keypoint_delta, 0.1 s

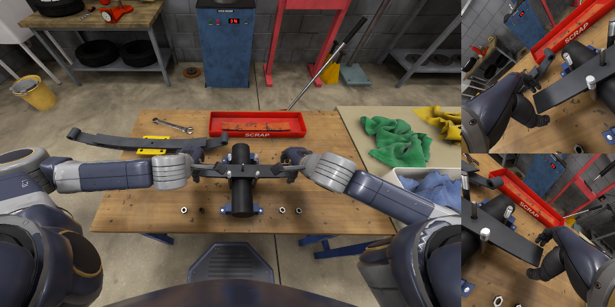R 193 521 281, -1 100 2, 1 -2 100, 63, tips 15 8 125, 24 86 126, 6 86 126, -10 42 58, -21 41 53. L -110 521 285, 0 100 2, 0 2 -100, 63, tips 15 -8 124, 24 -85 125, 6 -86 125, -10 -41 59, -22 -41 53. Base. Head 0 56. Camera 643, 0 83 56, 100 0 0

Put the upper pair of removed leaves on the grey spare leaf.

R500500500500500496500499505t500499500i500501500m500502500r500500504l500499503 L500499500500501495500501504t500502500i499499500m500499500r500500502l500501503 B500500500
